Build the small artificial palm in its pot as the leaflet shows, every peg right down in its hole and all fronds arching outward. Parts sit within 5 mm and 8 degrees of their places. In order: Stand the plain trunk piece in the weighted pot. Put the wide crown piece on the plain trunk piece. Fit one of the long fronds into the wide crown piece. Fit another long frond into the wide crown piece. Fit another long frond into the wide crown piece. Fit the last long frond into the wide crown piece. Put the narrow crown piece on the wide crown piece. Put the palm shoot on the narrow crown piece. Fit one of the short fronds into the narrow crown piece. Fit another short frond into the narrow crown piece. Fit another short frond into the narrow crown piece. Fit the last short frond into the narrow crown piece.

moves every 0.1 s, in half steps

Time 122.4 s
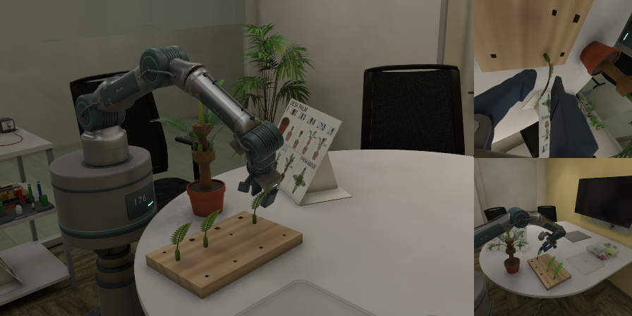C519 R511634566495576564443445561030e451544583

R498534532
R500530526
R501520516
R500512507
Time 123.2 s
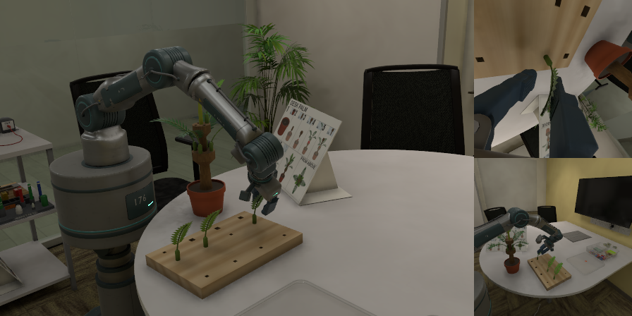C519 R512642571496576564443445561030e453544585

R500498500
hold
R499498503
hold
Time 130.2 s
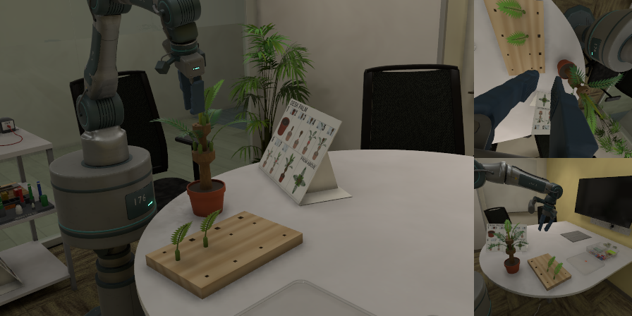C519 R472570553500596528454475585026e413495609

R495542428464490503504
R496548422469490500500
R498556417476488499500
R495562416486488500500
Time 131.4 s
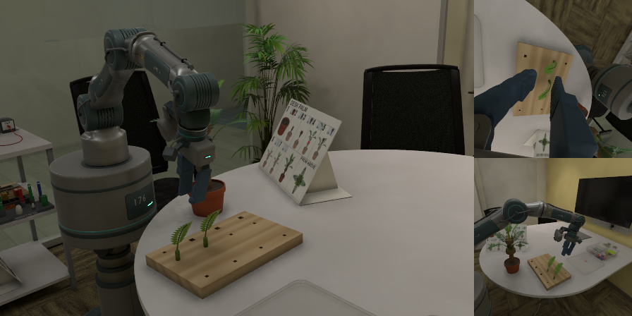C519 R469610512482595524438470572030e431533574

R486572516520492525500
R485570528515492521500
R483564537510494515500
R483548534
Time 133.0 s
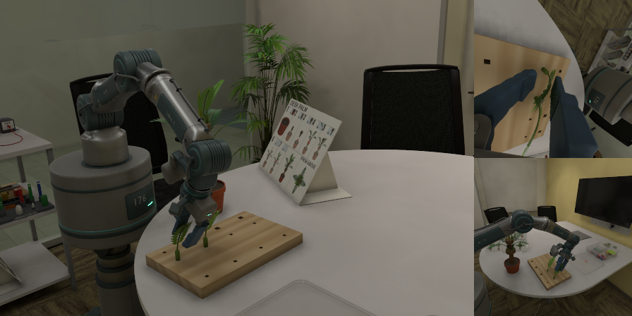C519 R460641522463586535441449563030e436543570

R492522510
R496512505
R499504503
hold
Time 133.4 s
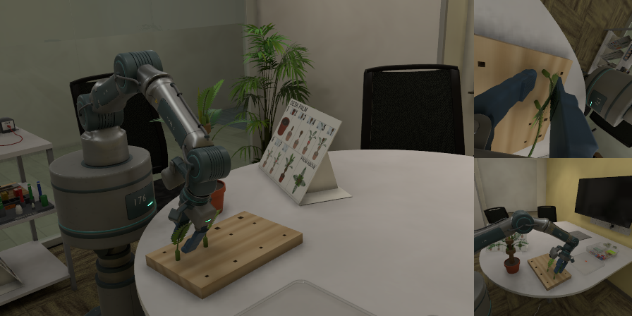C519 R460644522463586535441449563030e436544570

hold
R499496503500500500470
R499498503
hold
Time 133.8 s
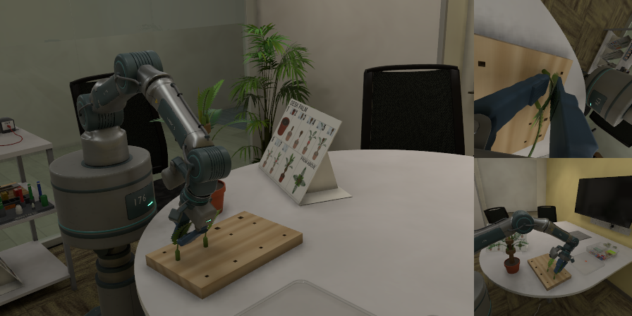C519 R460644522463586535441449563009e436545570

hold
R500498500
hold
hold
hold
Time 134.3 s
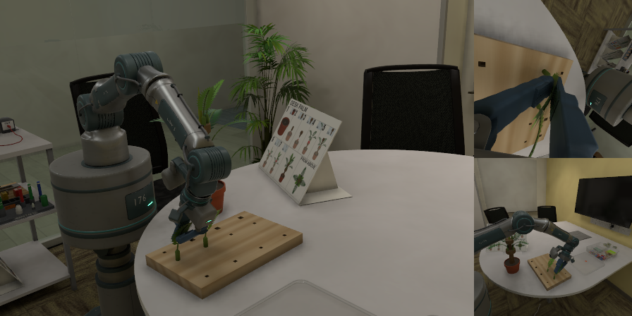C519 R460644522463586536441449563002e436545570

R499478503
R499456503
R498432504497500499500
R499422506496504498500
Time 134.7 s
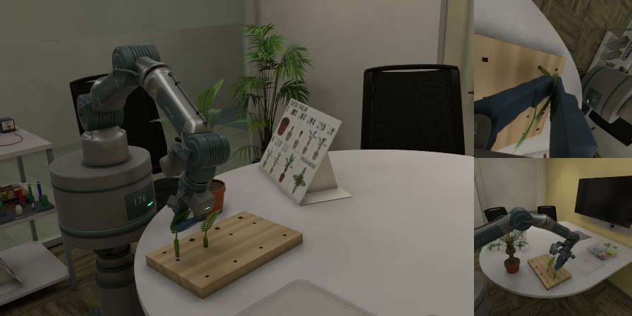C519 R460634522464587534441450564002e435540572

R500404512492514491500
R503392517483526484500
R504388526473538479500
R504392533467548478500
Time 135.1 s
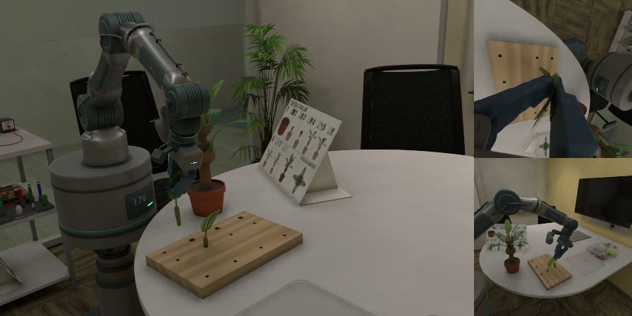C519 R461612526482595526453468582002e426520582

R506394543467552481500
R507398552467552485500
R506402562473552491500
R502408572478554495500
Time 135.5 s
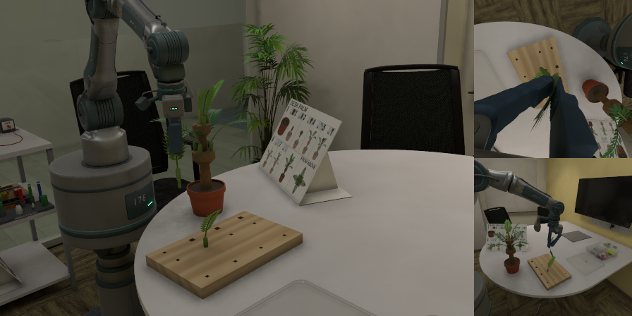C519 R462590538498600508488492599002e413497605

R501416582486554497500
R500422592493554500500
R503428599503556501500
R504436606512556497500
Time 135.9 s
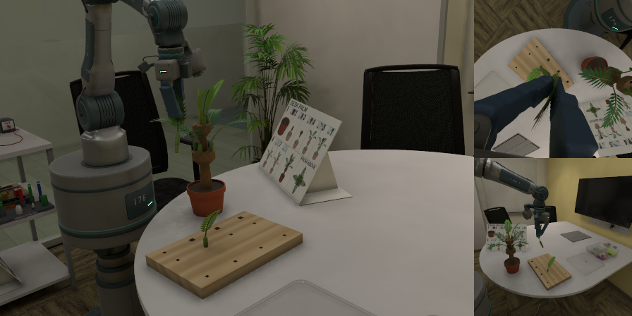C519 R462574557501600504530496595002e403488624

R503446611519554493500
R504454616524554490500
R506460616530554484500
R509468617531552478500
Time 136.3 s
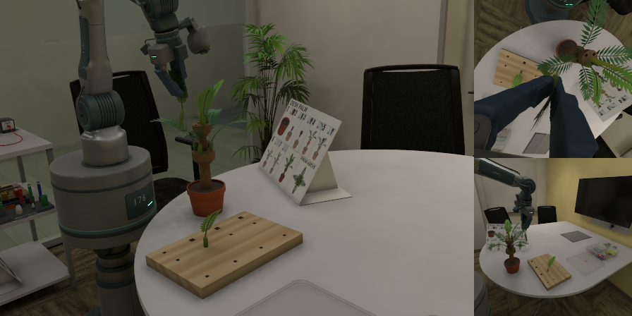C519 R463565582515597518564477574002e393484638

R510476619531550474500
R509486617528544473500
R506500605521532477500
R504514587512520485500
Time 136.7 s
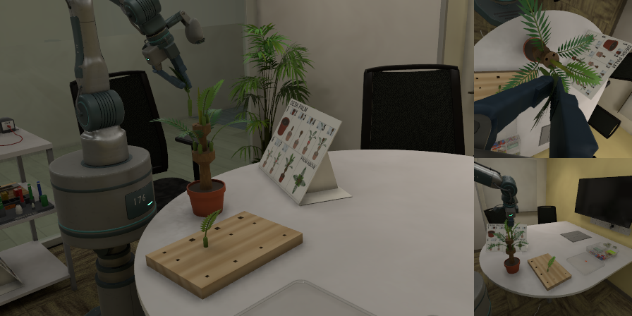C519 R464564605537589526576455547002e379483654

R505526553506510491500
R503532524
R499526506
R498514501
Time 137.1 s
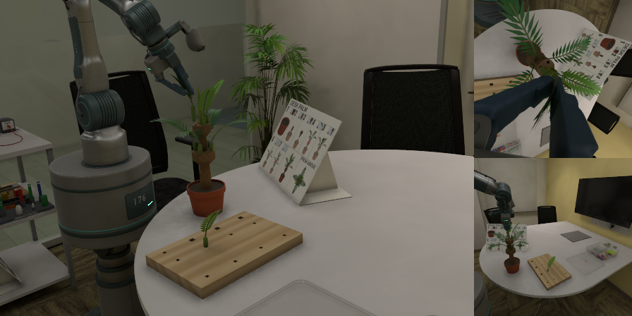C519 R465569610540588527576452544002e375484657

R498504501
hold
hold
R497498502
hold
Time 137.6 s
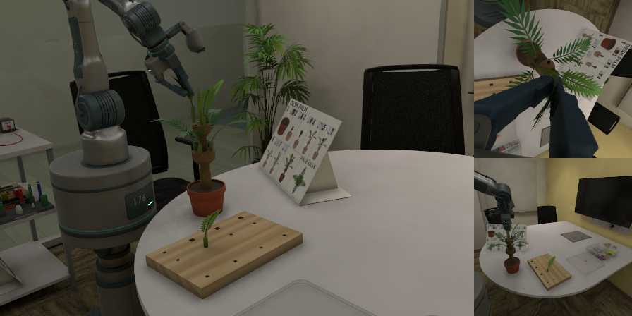C519 R465570610540588527576452544002e375484657

hold
hold
R497498499
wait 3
R502500503
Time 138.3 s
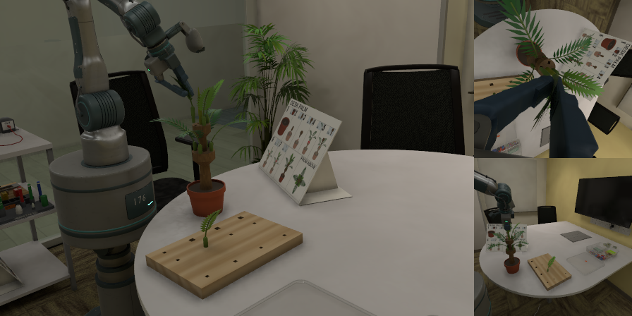C519 R465570610540588527576452544002e375484656

R506504506
R505506504
R501506502
R498508501
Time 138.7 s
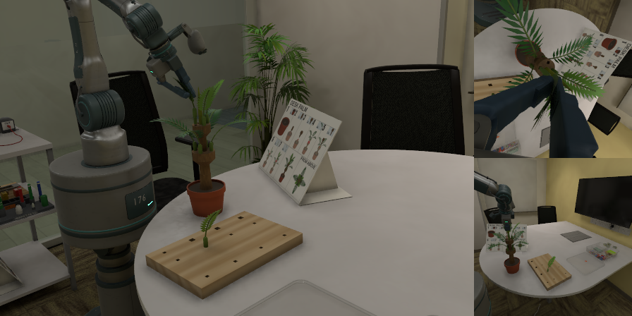C519 R466572610540588527576452544002e376484656

R497512502
R497518502
R498522501
R498520501
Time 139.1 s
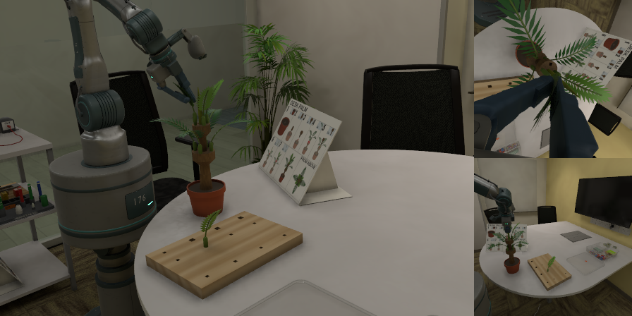C519 R466576610540588527576452544002e377484655

R498514501
R498506501
hold
hold
R499500503500500500520
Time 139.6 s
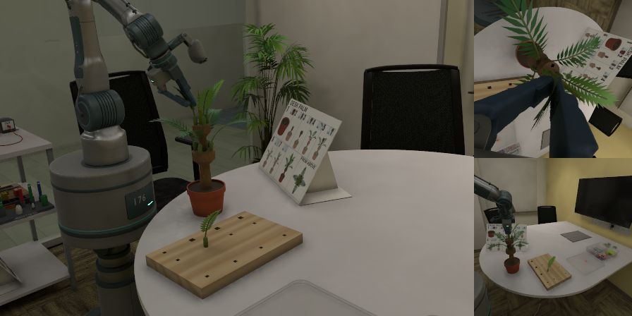C519 R466578610540588527576452544002e378484654

hold
hold
R497498502
hold
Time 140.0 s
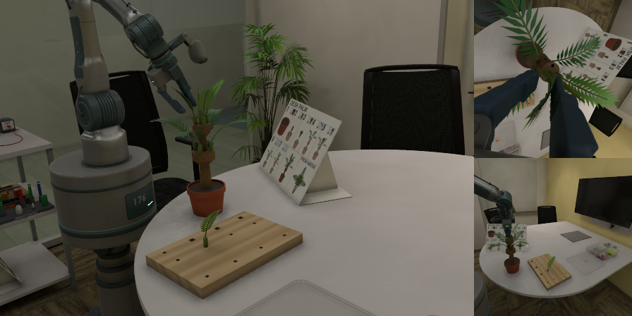C519 R466578610540588527576452544026e378484654

hold
R494490499
R490476495
R482460490
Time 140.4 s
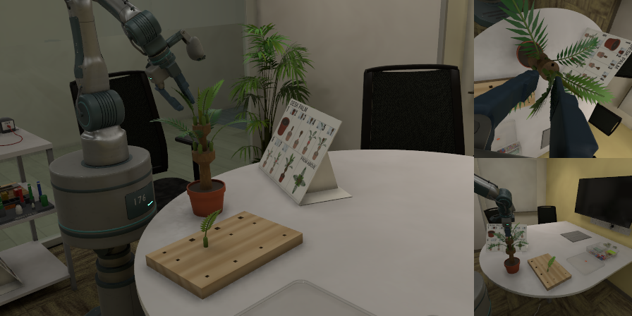C519 R464575609540588527576452544026e377484655

R475448487
R472442485
R471442483
R471444483500500500500
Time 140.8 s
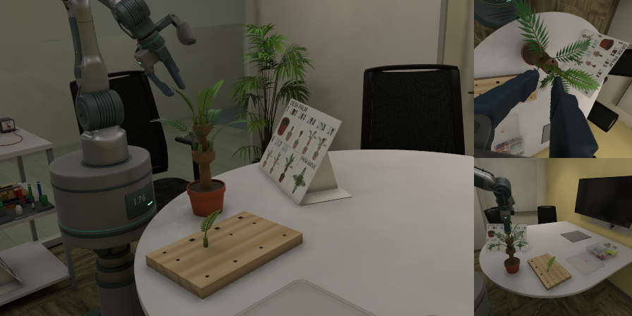C519 R459563605540587527576452544026e374484659

R473448484
R484462475
R498484454498494504500
R512508432493484511500
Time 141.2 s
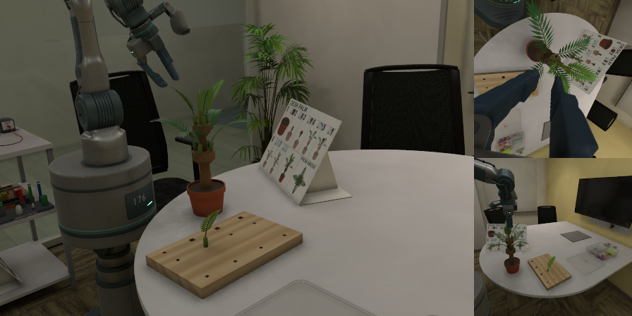C519 R456557597538589527575454547026e377484658

R524526414487472520500
R529538407480460524500
R528542405474452526500
R527544408470450523500
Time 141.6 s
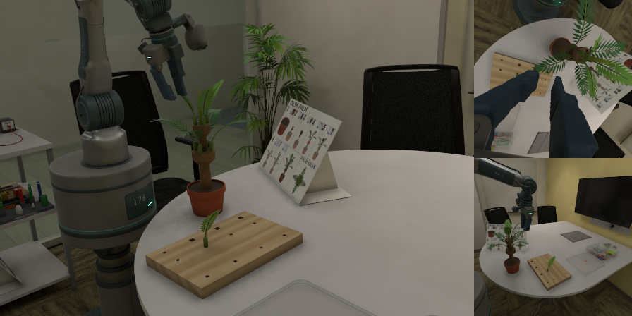C519 R463566577514597520562476574026e392484638

R530544408469448519500
R532546407472446512500
R533550406478446507500
R533554409485446502504
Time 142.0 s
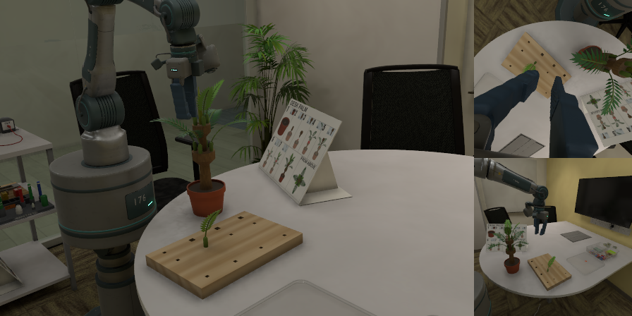C519 R471577557501600506529494596026e406489623

R534556411491446501500
R533558413499446498500
R534562418507446500500
R532566426515446502500
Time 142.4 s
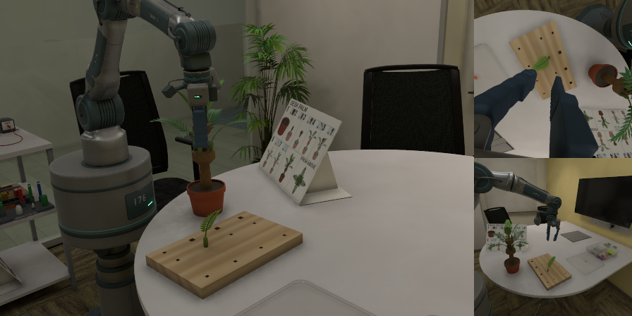C519 R479590538497600509488491599030e419499606

R530572432522446505500
R526580444527448509500
R521588461532450513500
R512594485532452518500
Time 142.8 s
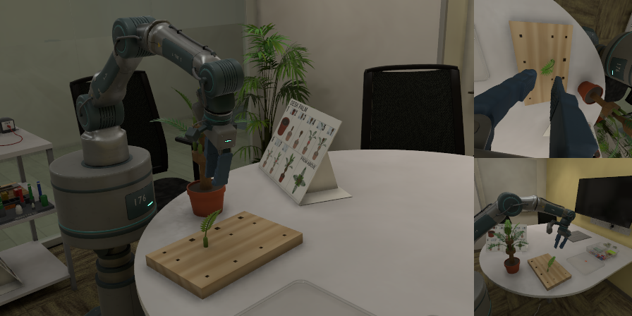C519 R484608527482595527454468583030e434523584

R502598511529454520500
R492590529523462518500
R484576538516476514500
R481558533507488507500
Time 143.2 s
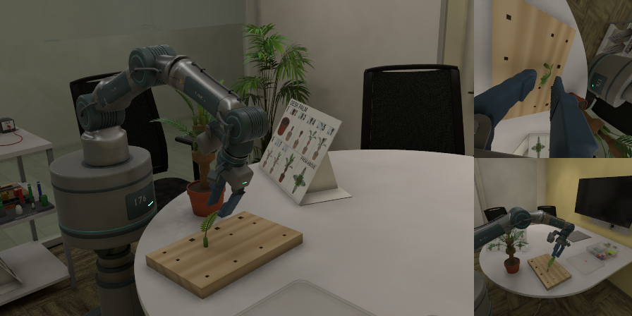C519 R482627532464586535441450563030e444542578

R483542525
R488526515
R492514510
R497506507500500500500
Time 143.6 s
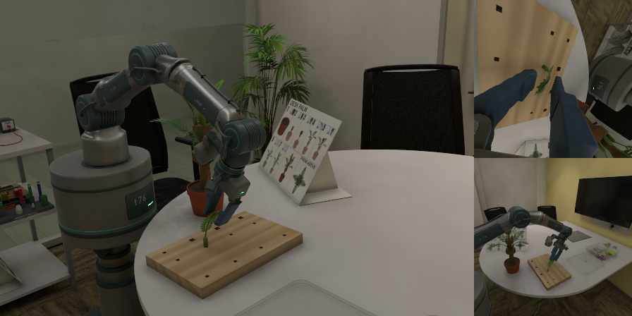C519 R480633535463586535441449563030e445541579

hold
R499498503
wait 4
R500496504
hold
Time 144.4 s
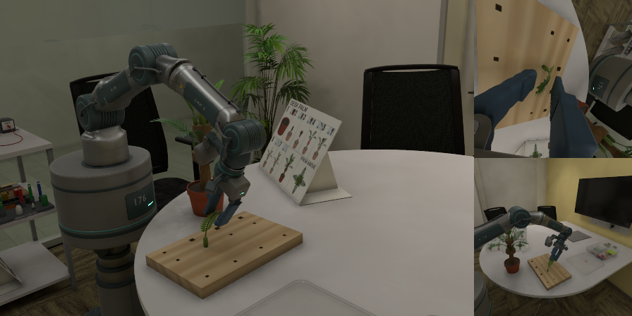C519 R480633535463586535441449562030e445541579

hold
hold
R495506503
R492518505499500503500
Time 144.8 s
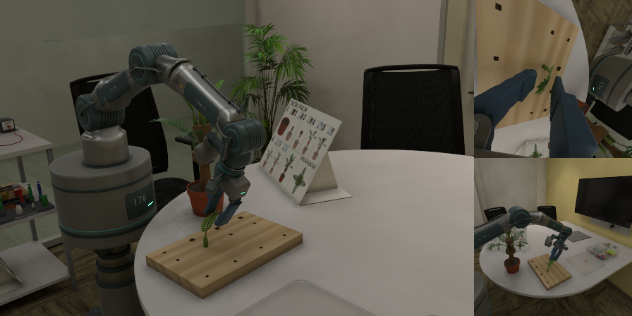C519 R480634535463586535441449563030e445541579

R487530513
R483538518
R486532516
R492522510
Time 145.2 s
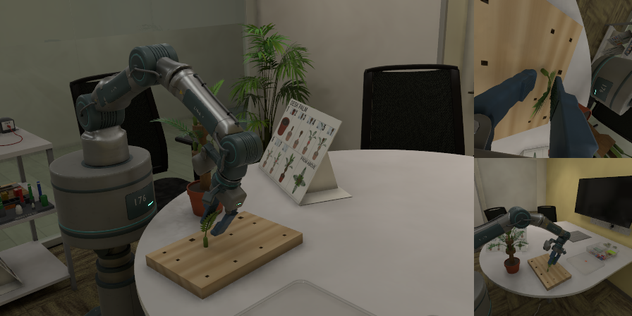C519 R477641538462586535441448563030e445541579

R496512505
R498504501
hold
R499498503
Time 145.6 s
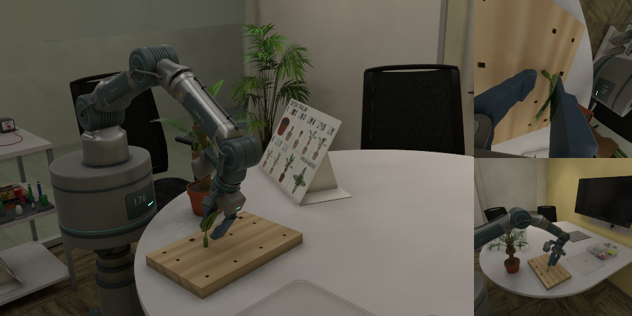C519 R476644538462586535441449563030e445542578

R499498503499500498470
R501498502
hold
hold
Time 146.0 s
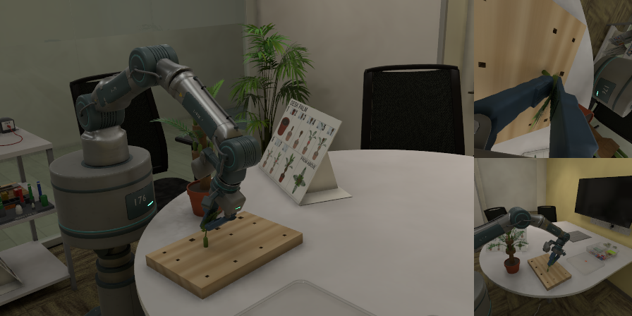C519 R476644538462586534441449563002e445542578

hold
hold
R499478503
R499458503
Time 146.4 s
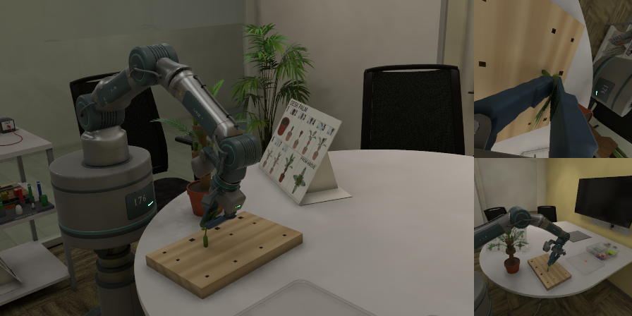C519 R476641538462586534441449563002e445541579

R499436506
R497428511
R497410521
R496396531501502502500
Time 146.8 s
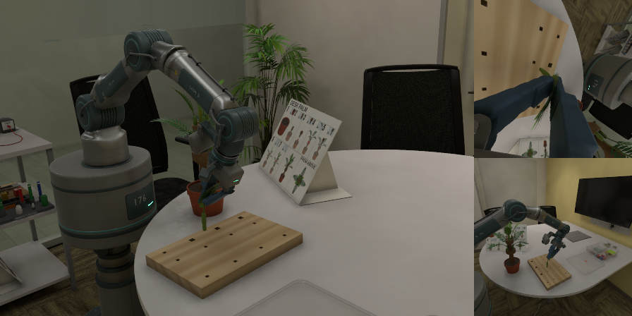C519 R476624541463586534441450563002e442532583

R495388541500504500500
R493390549499508498500
R494392551491522494500
R497398552485540488500
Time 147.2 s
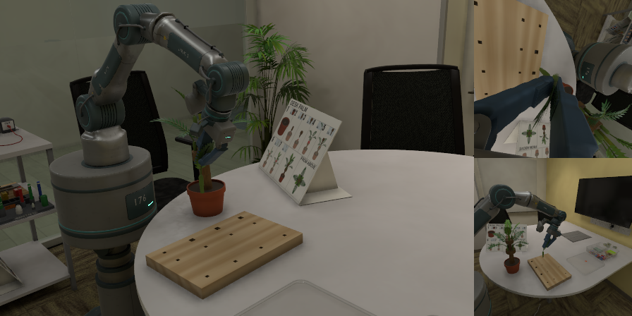C519 R475601550470589534447455572002e434515593

R499408548479558485500
R501416544474568485500
R500420542472572489500
R499422543471572492500
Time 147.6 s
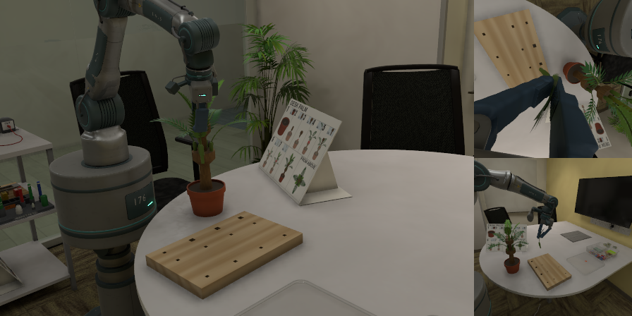C519 R475583559494597524488475596002e418497609

R497424544474574495500
R495422545476574499500
R495422548479574504500
R493424554484574505500
